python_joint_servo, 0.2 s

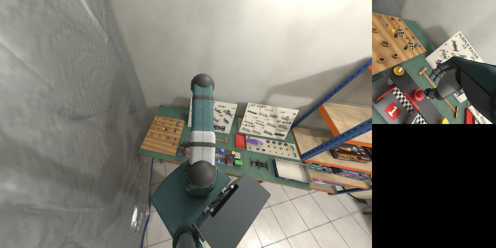R joints 43 61 136 -55 -3, 333 -238 170, -1 -4 -100, 76 -65 2, 29, tips 15 25 124, 24 69 125, 6 69 125. Torso joints 910. Base. Camera -4 125 1053, 45 -38 -81, -65 -76 0
arm.servo_j([0.755, 1.064, 2.381, -0.969, -0.055])
arm.gripper.move(0.029)
arm.move_thumb(0.015, 0.025, 0.124)
arm.move_index(0.024, 0.069, 0.125)
arm.move_middle(0.006, 0.069, 0.125)
torso.move(0.910)
base.move(0.000, 0.000, 0.000)

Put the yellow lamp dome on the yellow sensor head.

arm.servo_j([0.723, 1.009, 2.406, -0.939, -0.054])
arm.gripper.move(0.031)
arm.move_thumb(0.015, 0.024, 0.124)
arm.move_index(0.024, 0.070, 0.125)
arm.move_middle(0.006, 0.070, 0.125)
